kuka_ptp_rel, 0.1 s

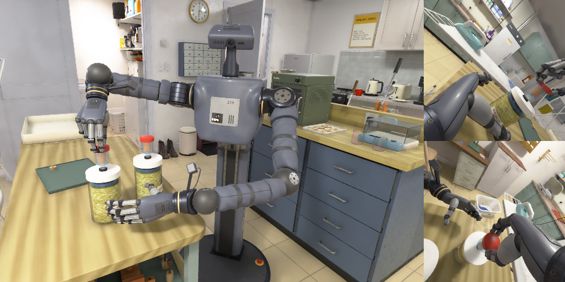R joints 109 62 -96 105 89 -63 20, 556 -247 243, 1 0 -100, 90 44 1, 39, tips 14 19 124, 24 73 125, 6 73 125, -10 43 56, -22 42 51. L joints 43 12 -52 73 111 -28 17, 585 -139 119, -28 -96 -6, -96 28 2, 96, tips 15 20 118, 21 -114 120, 3 -114 121, -13 -115 117, -29 -112 97. Torso joints 684. Base. Camera 1146 287 502, -91 -29 -31, -32 95 4

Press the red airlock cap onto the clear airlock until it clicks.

R: PTP_REL {A1 0.01, A2 0.06, A3 0.03, A4 0.09, A5 -0.02, A6 -0.02, A7 0.04}
R: GRIP(23.8)
L: PTP_REL {A1 -0.01, A2 0.05, A3 -0.04, A4 0.11, A5 -0.04, A6 0.06, A7 0.06}
L: GRIP(95.9)
